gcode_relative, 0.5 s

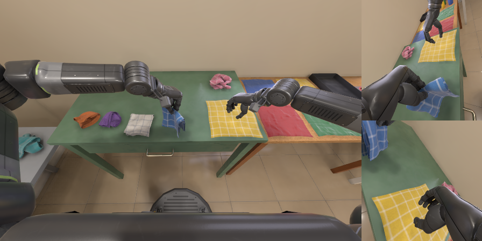R 468 -258 952, 0 0 -100, 82 57 0, 33, tips 15 23 124, 21 71 126, 4 72 125, -13 72 122, -28 74 109. L 434 28 1013, 0 0 -100, -64 77 0, 0, tips 15 -36 125, 22 -52 126, 4 -51 126, -12 -47 122, -28 -50 109. Base. Head 0 52. Camera 74 -1 1417, 60 0 -80, 0 -100 0

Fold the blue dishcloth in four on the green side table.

T1 G91 G1 X0.0 Y0.0 Z0.0 A0.0 B0.0 C0.0 S33.8
T2 G91 G1 X-13.5 Y13.9 Z-0.3 A0.0 B-0.1 C17.5 S0.0
